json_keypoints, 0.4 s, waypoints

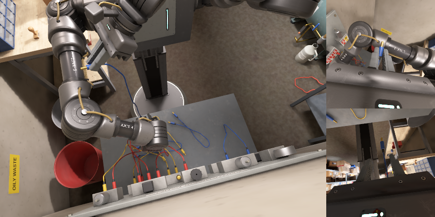R 377 -102 236, -69 -12 -72, 17 -98 0, 45. L 350 -159 679, 20 -76 -61, -97 -26 1, 10. Base. Camera 649 -33 1078, -33 4 -94, 22 97 -4
{"right": {"points": [459.4, -87.4, 322.0, 371.5, -69.8, 235.8, 382.8, -134.1, 235.8]}, "left": {"points": [326.0, -67.8, 753.1, 335.7, -163.3, 679.5, 365.0, -155.4, 679.3]}, "base": [0.0, 0.0, 0.000]}

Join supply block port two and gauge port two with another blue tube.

{"right": {"points": [459.3, -87.0, 323.0, 371.7, -69.5, 236.4, 383.3, -134.2, 236.5]}, "left": {"points": [327.1, -67.8, 753.1, 341.3, -161.8, 679.2, 360.6, -156.7, 679.1]}, "base": [0.4, 0.0, 0.000]}
